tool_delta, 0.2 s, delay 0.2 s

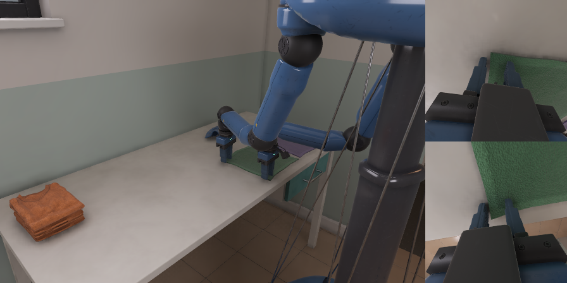R 250 664 1177, 4 100 5, 66 -7 75, 31. L 78 663 1326, 4 100 5, 62 -7 78, 33. Base. Camera 1484, 1 40 92, 100 -2 0

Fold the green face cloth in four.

R500501503500500500497 L500501502500500499495 B500500500
